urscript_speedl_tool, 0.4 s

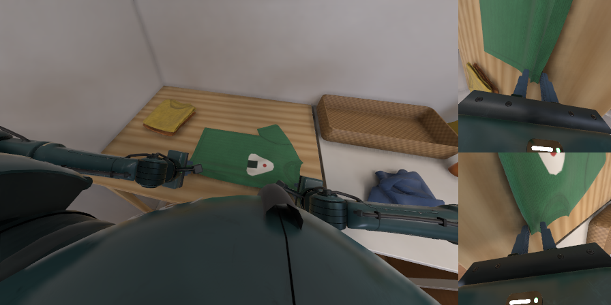R 229 487 210, 15 81 56, 19 -58 79, 24. L -151 483 300, 15 81 56, -19 58 -79, 24. Base. Head 14 53. Camera 1275, 0 79 61, 100 0 0

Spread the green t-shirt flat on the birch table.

speedl(in_tool([-0.001, -0.004, -0.028, 0.09, 0.00, 0.00]), a=5) # right
rq_move(195) # right
speedl(in_tool([0.001, 0.004, -0.028, -0.09, -0.01, 0.00]), a=5) # left
rq_move(194) # left
set_base([0.000, 0.000, 0.000])
set_head([0.00, 0.00])
